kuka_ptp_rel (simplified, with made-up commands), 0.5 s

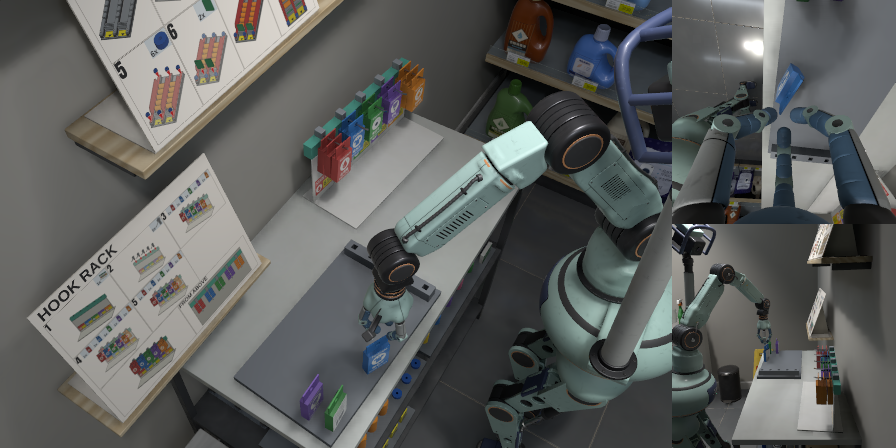R joints -48 29 99 -5 49 78, 341 377 998, 0 0 -100, 89 -45 0, 19, tips 0 -18 147, 15 8 146, -15 9 146. Torso joints 307. Base. Camera 97 997 2184, 31 -53 -79, -87 -50 0

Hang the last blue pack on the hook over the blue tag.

PTP_REL {A1 0.34, A2 2.61, A3 0.49, A4 -0.29, A5 -3.08, A6 -0.41}
GRIP(10.3)
SET_thumb({thumb_x 0.0, thumb_y 5.1, thumb_z 0.0})
SET_index({index_x -3.5, index_y -2.8, index_z -0.1})
SET_middle({middle_x 3.7, middle_y -1.6, middle_z -0.1})
